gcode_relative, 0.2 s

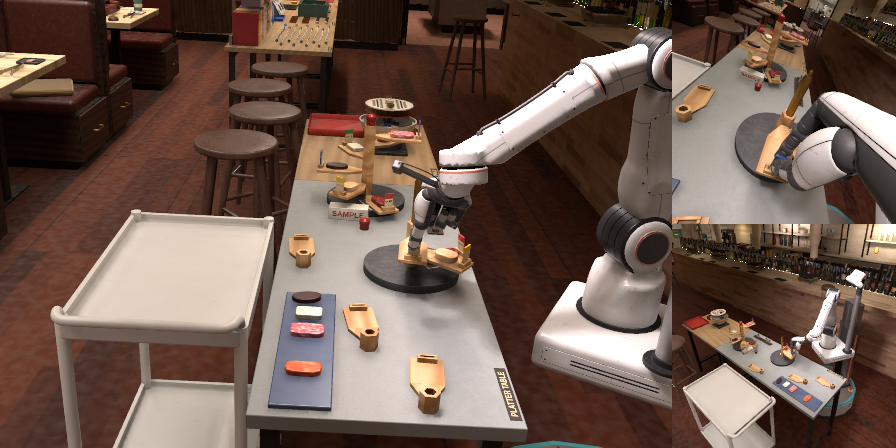R 479 136 146, 28 -2 -96, 31 -95 11, 0, tips 22 57 176, 23 76 179, 9 64 89, -15 61 79, -31 59 72. Base. Camera -89 1497 789, 45 -80 -39, -86 -51 5

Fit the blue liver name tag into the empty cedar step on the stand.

G91 G1 X0.0 Y0.3 Z-1.3 A0.0 B0.0 C0.0 S0.3
